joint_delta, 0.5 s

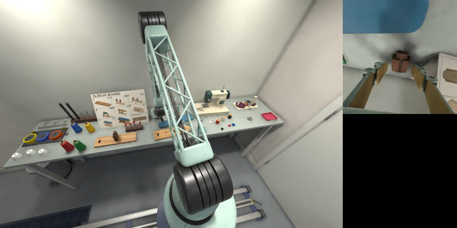R joints 34 58 134 -1 -54 0, 652 -418 31, 56 -36 -74, 54 84 0, 78. Torso joints 218. Base. Camera 30 146 850, 44 -56 -70, -79 -61 0

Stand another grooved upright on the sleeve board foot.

R500502499500499500462
